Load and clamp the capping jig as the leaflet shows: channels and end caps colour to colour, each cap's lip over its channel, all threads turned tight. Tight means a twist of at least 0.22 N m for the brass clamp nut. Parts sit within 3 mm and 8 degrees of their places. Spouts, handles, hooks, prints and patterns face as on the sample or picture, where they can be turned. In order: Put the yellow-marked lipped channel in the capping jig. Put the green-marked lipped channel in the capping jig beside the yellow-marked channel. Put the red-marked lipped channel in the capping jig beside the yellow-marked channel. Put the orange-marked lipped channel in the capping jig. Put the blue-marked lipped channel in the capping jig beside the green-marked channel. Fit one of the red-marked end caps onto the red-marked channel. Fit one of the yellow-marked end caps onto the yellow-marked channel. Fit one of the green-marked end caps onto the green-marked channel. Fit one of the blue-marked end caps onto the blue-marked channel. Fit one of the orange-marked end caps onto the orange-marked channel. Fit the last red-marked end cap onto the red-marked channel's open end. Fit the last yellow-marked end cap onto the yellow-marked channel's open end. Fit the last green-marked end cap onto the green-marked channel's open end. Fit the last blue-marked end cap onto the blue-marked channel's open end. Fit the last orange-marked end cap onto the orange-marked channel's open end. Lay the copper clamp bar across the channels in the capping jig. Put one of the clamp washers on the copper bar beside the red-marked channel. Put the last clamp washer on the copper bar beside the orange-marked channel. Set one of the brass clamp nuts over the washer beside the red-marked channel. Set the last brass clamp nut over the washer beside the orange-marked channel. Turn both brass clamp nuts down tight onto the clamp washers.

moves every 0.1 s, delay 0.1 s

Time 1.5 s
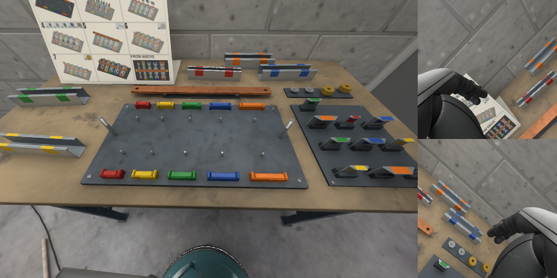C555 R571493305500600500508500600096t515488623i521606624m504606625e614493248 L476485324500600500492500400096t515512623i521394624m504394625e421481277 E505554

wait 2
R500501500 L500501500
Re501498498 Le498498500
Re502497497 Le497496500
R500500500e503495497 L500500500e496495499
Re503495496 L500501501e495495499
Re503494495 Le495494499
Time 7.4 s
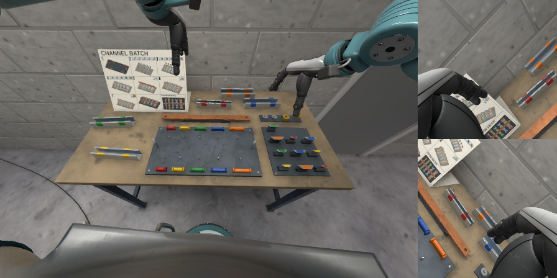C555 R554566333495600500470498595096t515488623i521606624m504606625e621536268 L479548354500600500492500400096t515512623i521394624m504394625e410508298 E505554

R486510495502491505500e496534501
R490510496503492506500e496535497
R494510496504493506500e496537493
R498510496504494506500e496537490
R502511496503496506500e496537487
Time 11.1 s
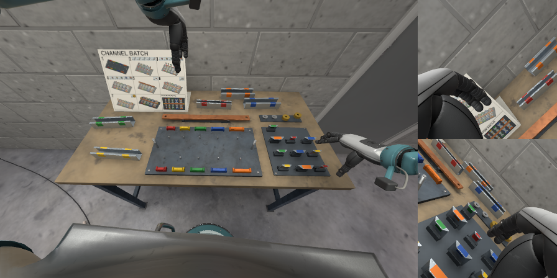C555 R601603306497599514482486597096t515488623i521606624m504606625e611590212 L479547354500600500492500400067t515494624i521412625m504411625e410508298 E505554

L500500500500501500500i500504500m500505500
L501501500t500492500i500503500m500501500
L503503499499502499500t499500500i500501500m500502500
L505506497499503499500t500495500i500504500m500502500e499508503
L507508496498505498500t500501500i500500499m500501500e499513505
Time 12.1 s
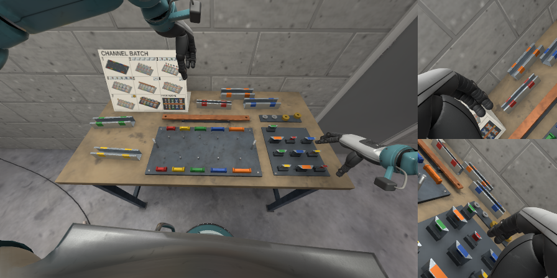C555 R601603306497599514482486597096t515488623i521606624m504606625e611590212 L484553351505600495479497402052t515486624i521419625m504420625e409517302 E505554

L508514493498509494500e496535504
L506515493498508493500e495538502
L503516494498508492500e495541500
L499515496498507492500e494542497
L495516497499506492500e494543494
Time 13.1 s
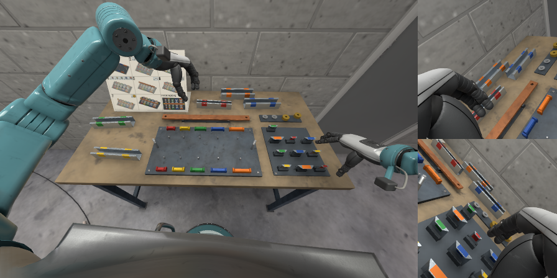C555 R601603306497599514482486597096t515488623i521606624m504606625e611590212 L483570347529595488457502410052t515486624i521419625m504420625e403559297 E505554

L463525502502496497500e489538470
L459527501502495498500e489535468
L455529499502493500500e489533465
L451530496501492502500e489529463
L448530493501492503500e489524462
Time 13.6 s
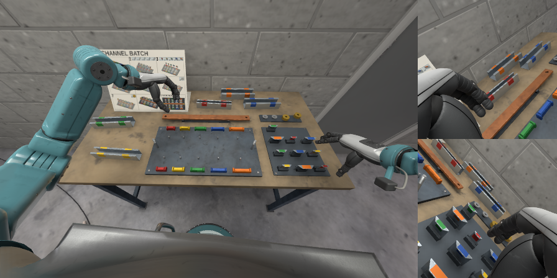C555 R601603306497599514482486597096t515488623i521606624m504606625e611590212 L463583348536593494465508407052t515486624i521419625m504420625e397579281 E505554

L446529491501492505500e489520462
L446528488501492507500e489516463
L447526485500492508500e489512463
L448523483500492509500e490509465
L450520482500493509500e491506467
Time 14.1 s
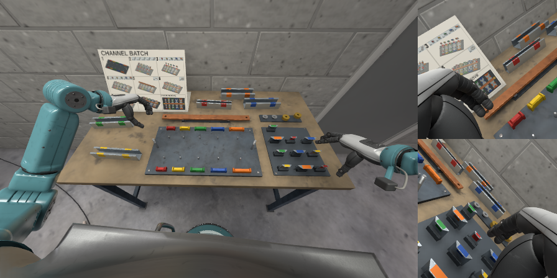C555 R601603306497599514482486597096t515488623i521606624m504606625e611590212 L435598343527596501479507403052t515486624i521419625m504420625e392589261 E505554

L453518481499494510500e492503469
L457514481499495510500e492500472
L462511481498495509500e493499475
L466509483498496508500e494499479
L471507485499497508500e495498482
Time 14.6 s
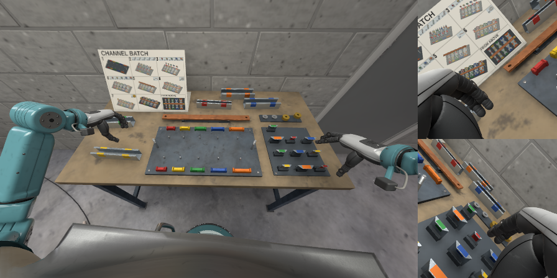C555 R601603306497599514482486597096t515488623i521606624m504606625e611590212 L411606333511599502488503401052t515486624i521419625m504420625e388591245 E505554

L476505487499497507500
L482503489499498505500
L487502492499499504500
L493501496
hold
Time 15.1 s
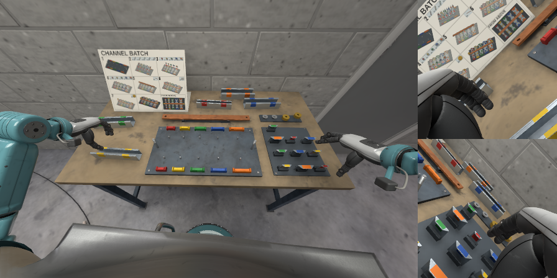C555 R601603306497599514482486597096t515488623i521606624m504606625e611590212 L398609326501600501493501400052t515486624i521419625m504420625e385589237 E505554

hold
hold
R500500500500500499500t500505501i500495501m500494500 L500514500
Rt500511501i500489501m500489500 L500528500
Ri500488501m500488500 L500532500499499500500
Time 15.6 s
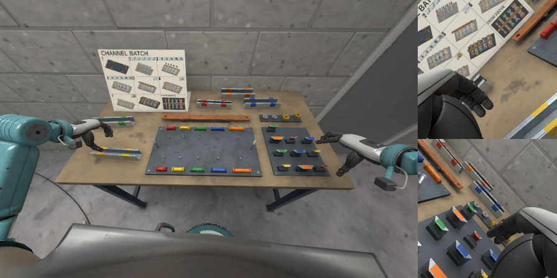C555 R601603306498599514482486597096t515490624i521603625m504603625e611590212 L398612326500600500493500400052t515486624i521419625m504420625e386590236 E505554

R500500500500499500500t500512500i500488500m500488500 L500525500
Rt500512500i500489500m500488500 L500514500
Rt500513500i500489500m500488500 L500505500
Rt500503500i500500499m500499500
Rt500510500i500495500m500498500
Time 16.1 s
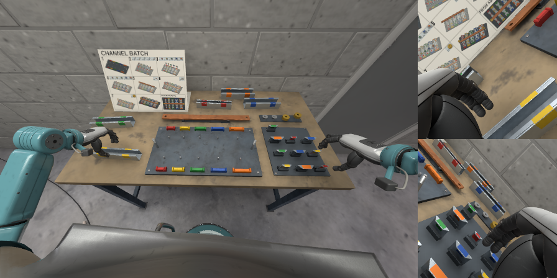C555 R601603306498599514481486597060t515509624i521584626m504585625e611590212 L398621326500600500493500400052t515486624i521419625m504420625e389593234 E505554

Rt500501500i500498500m500498500
Rt500504500i500494500m500495500
Rt500501500m500495500
Rt500508500i500495500m500498500 L500502499t500497500i500503500m500504500
Rt501520497i500488499m500494499 L501511499t500495500i500505500m500505500
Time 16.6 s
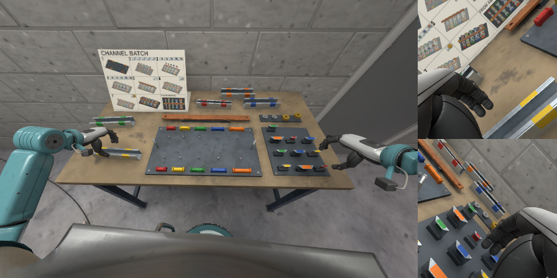C555 R601603306498599514481486597053t515513624i521580625m504581625e611590212 L398621326500600500493500400052t515486624i521419625m504420625e389593234 E505554

Rt500503500i500497500m500498500 L502519498i500505500m500505500
Rt500495500i500503500m500499500 L501521499t500496500i500505500m500505500
L500517500t500496500i500505500m500505500
L500510500t500496500i500505500m500505500
Rt500497500 Lt500496500i500505500m500505500
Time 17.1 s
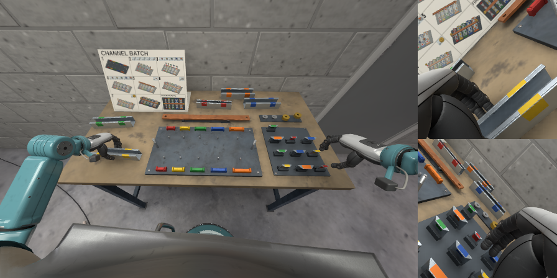C555 R601603306498599514481486597048t515516624i521578625m504579625e611590212 L398630325500600499493499400038t515480624i521427625m504428625e391595232 E505554

Lt500496500i500505500m500505500
Lt500496500i500502500m500500499
Lt500495499i500503499m500502499
Lt501486497i500508498m500505498
Lt502478494i500514496m500509498
Lt502477493i499515496
Lt502477493i499516496m500510497
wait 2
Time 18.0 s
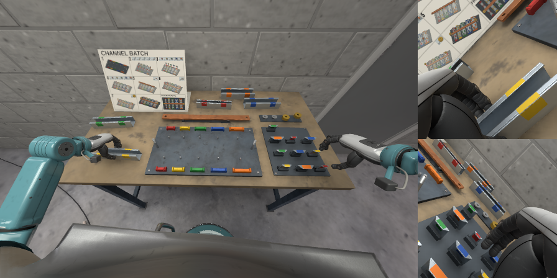C555 R601603306498599514481486597050t515514624i521579625m504579625e611590212 L398630325500600499493499400030t516476624i521431625m504431625e391595231 E505554

Li500515496
hold
L500491500
L501477500500501500500
L512466500500508500500
L529461499499519500500
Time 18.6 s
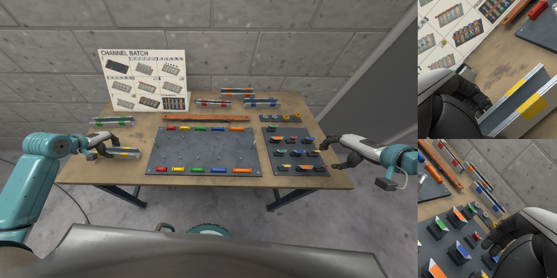C555 R601602306498599514481486597050t515514624i521579625m504579625e611590212 L399624325500600499492499400030t516477624i521432625m504431625e390594232 E505554

L545464498498530500500e486486523
L554469497497537500500e489487531
L561476498497540499500
L564481502498541499500
L565488507499541499500
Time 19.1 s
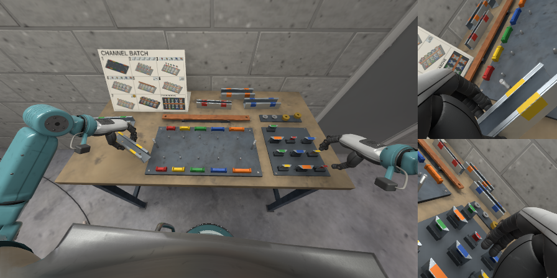C555 R601602306498599514481486597050t515514624i521579625m504579625e611590212 L424609324499600496438496422030t516477624i521431625m504431625e384587245 E505554

L566494511501541499500e527503554
L567500515501540498500e539507553
L566505517501538497500e545505552
L559512517502534497500
L548519514502528498500
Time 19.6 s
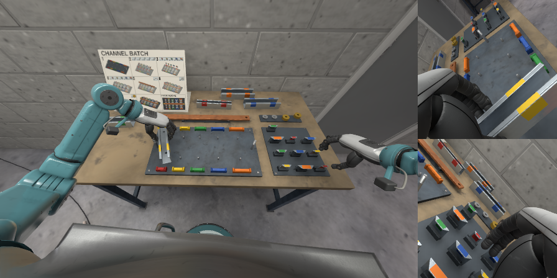C555 R601603306498599514481486597050t515514624i521579625m504579625e611590212 L458610331498600498402498481030t516477624i521431625m504431625e399588272 E505554

L531522509501518498500
L514522504500508499500
L503516501
L499507500
hold
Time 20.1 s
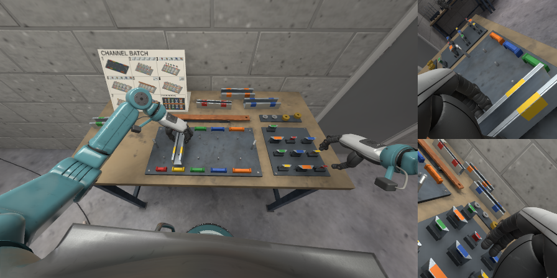C555 R601603306498599514481486597050t515514624i521579625m504579625e611590212 L469620335500600499400500503030t516477624i521431625m504431625e411589281 E505554

hold
hold
Lt501476493m501508497
L500500499
L500506499
L500512498
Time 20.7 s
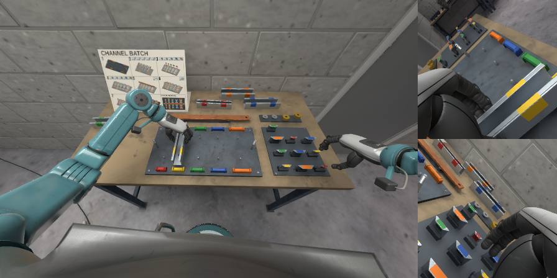C555 R601603306498599514481486597050t515514624i521579625m504579625e611590212 L469621334500600499400500503030t515477624i521431625m505431625e410589280 E505554

L500514499
L500512499
L500507500
R500500500 L500502500
hold
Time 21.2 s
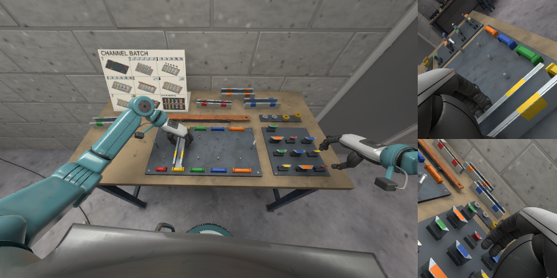C555 R601603306498599514481486597050t515514624i521579625m504579625e611590212 L469627334500600499400500503030t515477624i521431625m505431625e411591278 E505554

hold
L500499500t501483496i499511497m500506498
Lt500495499i500503499m500502499
Lt500501500i500499500m500499500
L500499500500501500500t500501500i500499500m500499500
Lt500502500i500498500m500498500
Lt500502500i500498500m500498500
Lt500504500i500495500m500495500
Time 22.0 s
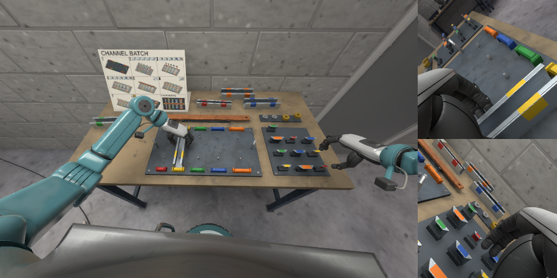C555 R601603306498599514481486597050t515514624i521579625m504579625e611590212 L469627334500600499400500504035t516479624i521429626m505429625e411591279 E505554

Li500496500m500496500
Lt500502500
L499493499t500503500i500496500m500496500
L499481499t500508500i500491500m499491500
L489473498500494500500t500508500
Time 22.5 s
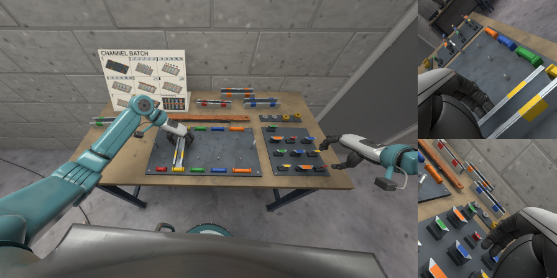C555 R601603306498599514481486597050t515514624i521579625m504579625e611590212 L469624334500600499400500504045t515483624i521423626m505423626e411591279 E505554

L472473495500484501500
L455478492499475501500m500498500
L444484492499470501500
L439488495499470501500e463495463
L438490498500472500500
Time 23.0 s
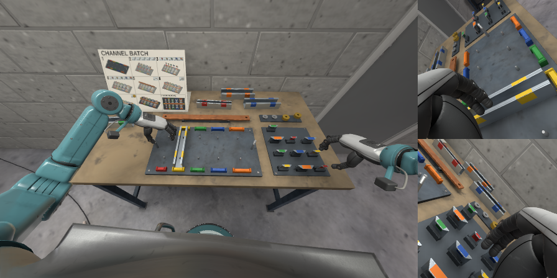C555 R601603306498599514481486597050t515514624i521579625m504579625e611590212 L449613331499600498406499467059t515490624i521416626m504416625e397588270 E505554

L442494501501475499500
L448500502501479499500
L463508502501485500500
L482516502
L495516501
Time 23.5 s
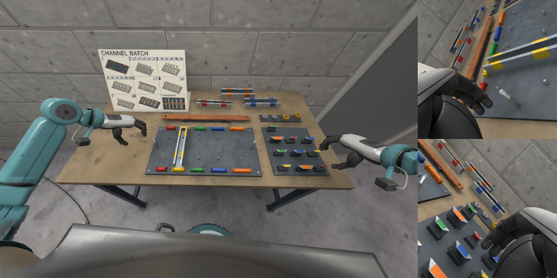C555 R601602306498599514481486597050t515514624i521579625m504579625e611590212 L424613332501600500424501435059t515490624i521416626m504416625e384585254 E505554

hold
hold
hold
B501500499
B506503489
B516508472
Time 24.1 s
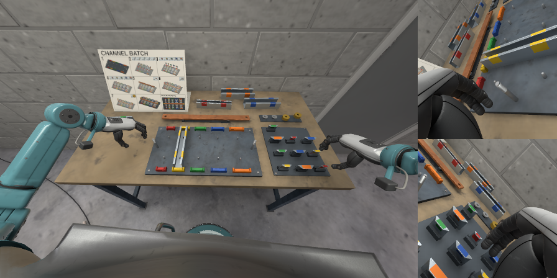C555 R601602306498599514481486597050t515514624i521579625m504579625e611590212 L423616332501600500424500435059t515490624i521416626m504416625e385586252 E505554

B526513455
B532515446
B531515447
B525512458
B514507476
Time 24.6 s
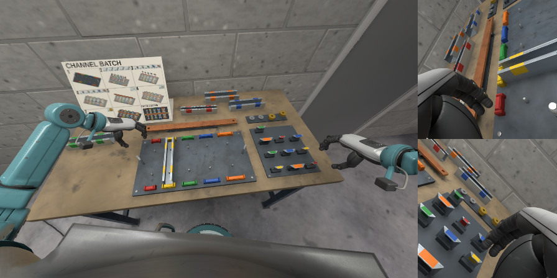C555 R601603306498599514481486597050t515514624i521579625m504579625e611590212 L423616332500600500424500435059t515490624i521416626m504416625e385586252 E505554

hold
hold
hold
hold
hold
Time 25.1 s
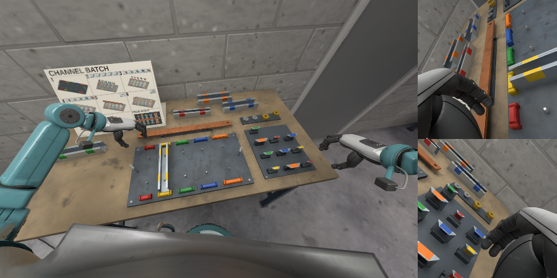C555 R601602306498599514481486597050t515514624i521579625m504579625e611590213 L423616332500600500424500435059t515490624i521416626m504416625e384586252 E505554

hold
hold
L486499500500494500500
L471498499500486500500
L456497497500479500500
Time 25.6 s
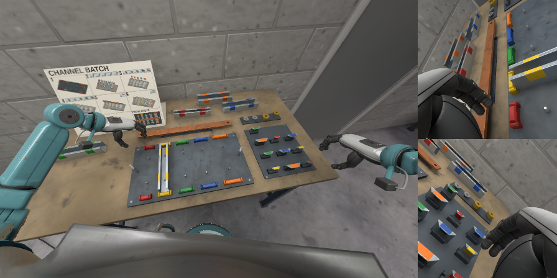C555 R601603306498599514481486597050t515514624i521579625m504579625e611590212 L422616332500600500426500433059t515490624i521416626m504416625e384585251 E505554

L447496497500475500500
L440496497500472500500
L438497497500470501500e497499480
L438499497500470501500e500502485
L438500497500470501500
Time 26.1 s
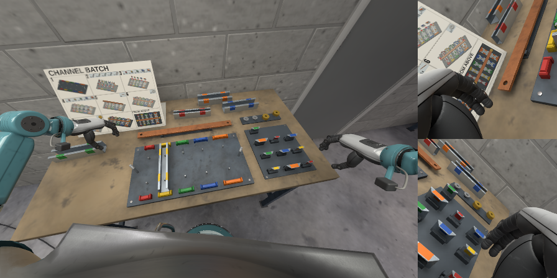C555 R601602306498599514481486597050t515514624i521579625m504579625e611590212 L394614330501600500463500407059t515490624i521416626m504416625e380583240 E505554

L437501498500470501500
L438502498500471501500
L445505498500474501500
L455509498500478501500
L473515499500486500500
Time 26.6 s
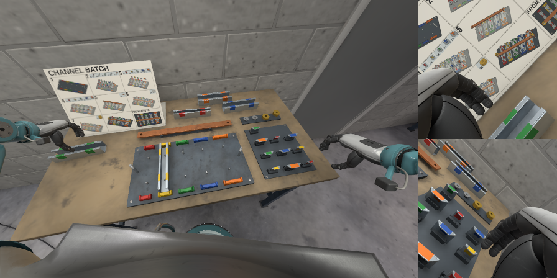C555 R601602306498599514481486597050t515514624i521579625m504579625e611590212 L362615329500600500514500401059t515490624i521416626m504416625e379583237 E505554

L489518500
L499513500
hold
hold
L500500500
